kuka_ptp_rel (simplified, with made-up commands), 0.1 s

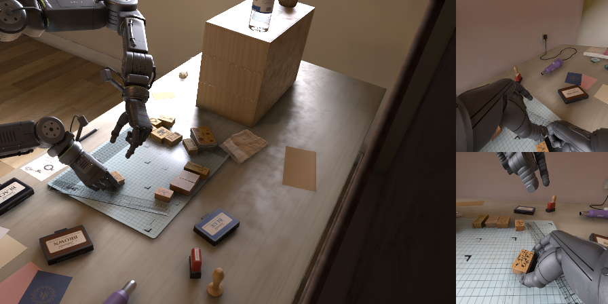R joints 64 -17 -96 71 -158 54 -64, 442 318 21, -5 60 -80, 100 8 0, 24, tips 13 13 105, 13 63 105, 5 37 62, -8 34 55, -18 33 50. L joints 37 90 -43 116 94 -38 36, 477 325 150, 3 -51 -86, -100 -5 0, 37, tips 13 -5 104, 13 -73 105, 5 -37 62, -8 -34 55, -18 -33 50. Torso joints 615. Camera 1236 -74 789, -57 57 -59, 62 77 15

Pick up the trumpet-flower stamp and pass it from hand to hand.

R: PTP_REL {A1 1.00, A2 0.63, A3 0.65, A4 1.55, A5 0.92, A6 1.02, A7 -0.30}
R: GRIP(8.3)
R: SET_thumb({thumb_x 0.4, thumb_y 1.7, thumb_z -0.2})
R: SET_index({index_x 0.5, index_y -1.8, index_z -0.7})
R: SET_middle({middle_x 0.0, middle_y 0.0, middle_z -1.3})
R: SET_ring({ring_x 0.0, ring_y 0.0, ring_z -1.3})
R: SET_little({little_x 0.4, little_y 0.0, little_z -0.9})
L: PTP_REL {A1 0.22, A2 -0.53, A3 0.22, A4 0.70, A5 -1.51, A6 -0.54, A7 1.73}
L: GRIP(37.3)
